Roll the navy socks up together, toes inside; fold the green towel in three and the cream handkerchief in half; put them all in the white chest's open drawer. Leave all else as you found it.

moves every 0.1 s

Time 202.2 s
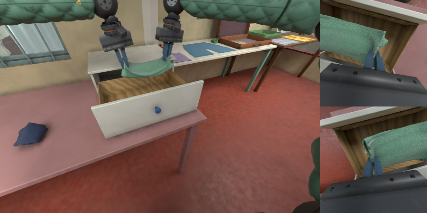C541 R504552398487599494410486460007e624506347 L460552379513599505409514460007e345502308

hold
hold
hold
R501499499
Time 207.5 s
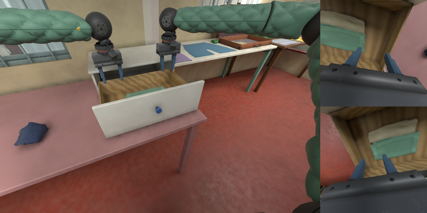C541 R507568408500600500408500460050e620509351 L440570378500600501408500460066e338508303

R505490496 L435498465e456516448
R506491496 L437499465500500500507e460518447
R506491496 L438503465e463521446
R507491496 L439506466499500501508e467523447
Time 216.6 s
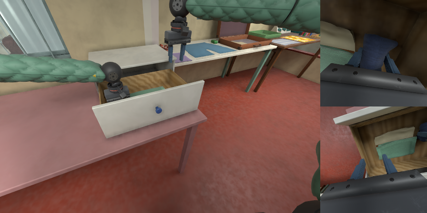C541 R517555403500600500408500461050e629505344 L445612374500600500408500460067e340526311

hold
hold
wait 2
L499499498
hold
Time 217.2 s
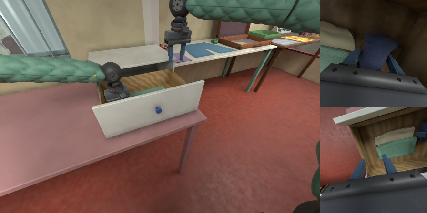C541 R517555403500600500408500460050e629505344 L445612374500600500408500460075e340526311

L499499498
hold
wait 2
L500498499
L500495499
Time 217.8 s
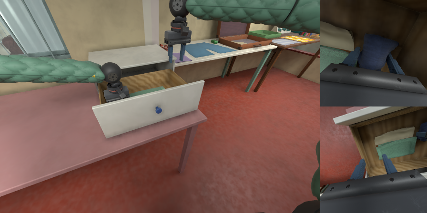C541 R517555403500600500408500461050e629505344 L445612374500600500408500460075e339526311

L500491499e504496503
L501485499
L501478500
L501471500
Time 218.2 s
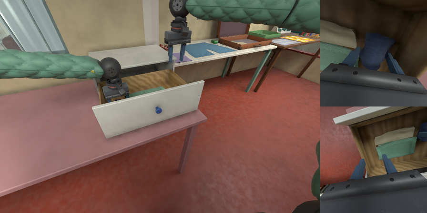C541 R517555403500600500408500460050e629505344 L445605374500600500408500460075e339523310

L501466500
L501461499e503485498
L500457498e503482496
L498452496e502481494
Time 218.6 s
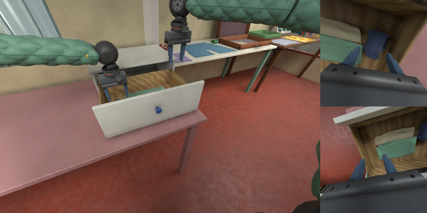C541 R517555403500600500408500461050e629505344 L445589374500600500408500460075e339515307

L497449494e501483493
L497447494e500482492
L496448494e501482492
L497452495
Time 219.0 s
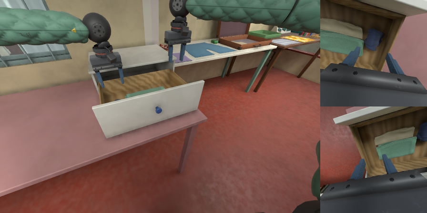C541 R517555403500600500408500461050e629505344 L444568372500600500408500460075e339507302

L497461495
L498472496
L499482497
L500490498
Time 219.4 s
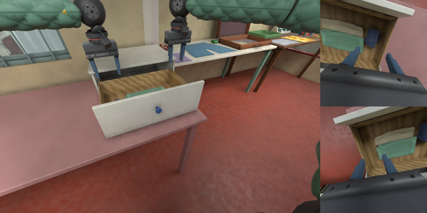C541 R517555403500600500408500460050e629505344 L443558371500600500408500460075e338503300

L500495499
hold
L500499499
hold
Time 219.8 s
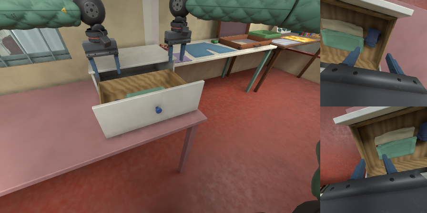C541 R517555403500600500408500460050e629505344 L443557371500600500408500460075e338502300

hold
hold
hold
hold
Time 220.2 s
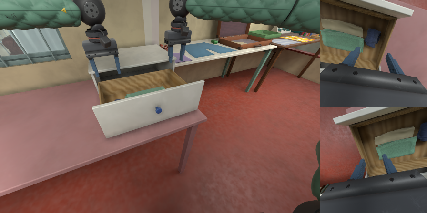C541 R517555403500600500408500460050e629505344 L443557371500600500408500460075e338502300

done
